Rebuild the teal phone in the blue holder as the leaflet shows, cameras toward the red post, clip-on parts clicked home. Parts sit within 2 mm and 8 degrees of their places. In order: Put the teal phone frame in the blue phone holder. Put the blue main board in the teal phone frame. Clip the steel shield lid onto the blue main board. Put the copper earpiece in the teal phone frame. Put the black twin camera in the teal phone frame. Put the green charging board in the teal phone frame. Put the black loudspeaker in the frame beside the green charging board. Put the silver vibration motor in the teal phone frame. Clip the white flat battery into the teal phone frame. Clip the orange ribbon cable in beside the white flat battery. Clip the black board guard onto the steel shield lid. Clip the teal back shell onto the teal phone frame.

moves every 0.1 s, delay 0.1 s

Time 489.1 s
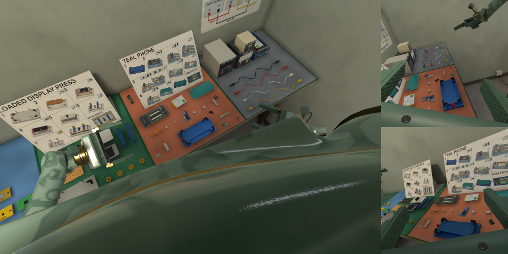C566 R567649332411507545545521587110e601598255 L447640302590512543534542416110e414604214

hold
B500498501
B499493504
B498486507
B497479510
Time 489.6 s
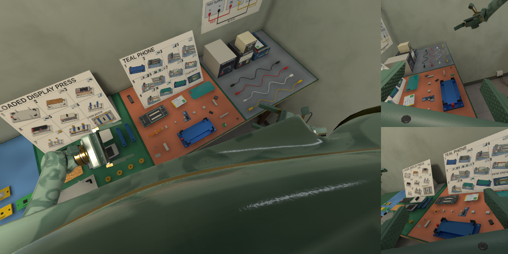C566 R568649332411507545545521587110e602598255 L447640302590512543534542416110e415604214

B496473514
B495468517
B495464519
B495461520
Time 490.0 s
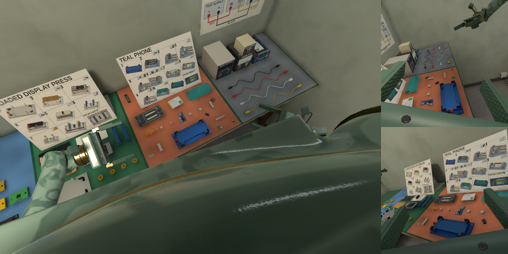C566 R568649332411507545545521587110e601598255 L447640302590512543534542416110e414604214

B494460520
B494459521
B494461520
B495463519
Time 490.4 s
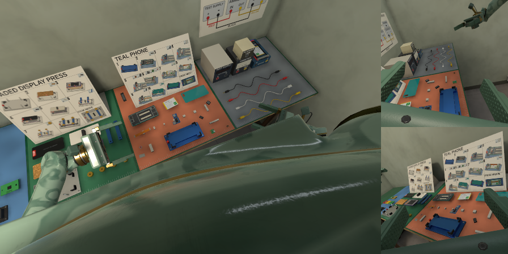C566 R567649332411507545545521587110e601598255 L447640302590512543534542416110e414604214

B496467517
B496472514
B496478511
B497485508
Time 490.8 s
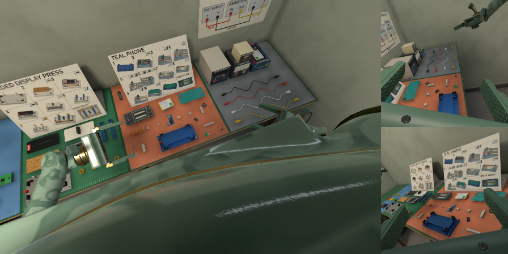C566 R567649332411507545545521587110e601598255 L447640302590512543534542416110e414604214

B499491504
hold
hold
L499500500
